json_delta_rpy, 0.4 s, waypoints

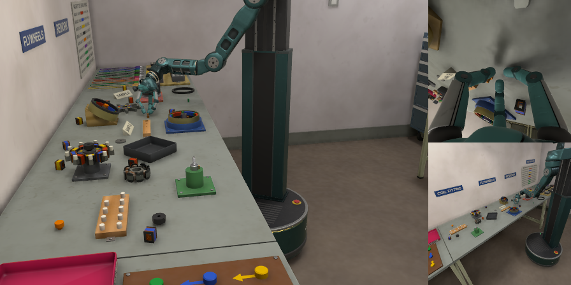R 289 -464 801, 42 14 -90, -70 67 -23, 18, tips 0 -18 153, 15 9 152, -15 9 152. Base. Camera 1907 550 1321, -87 -36 -34, -38 93 -2

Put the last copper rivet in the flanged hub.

{"arm": {"position": {"x": 0.7, "y": -0.1, "z": 1.8}, "rotation": {"roll": -0.5, "pitch": 1.5, "yaw": 1.0}, "index": {"index_x": 1.1, "index_y": 0.0, "index_z": 0.0}, "middle": {"middle_x": -0.9, "middle_y": -0.1, "middle_z": 0.0}}}
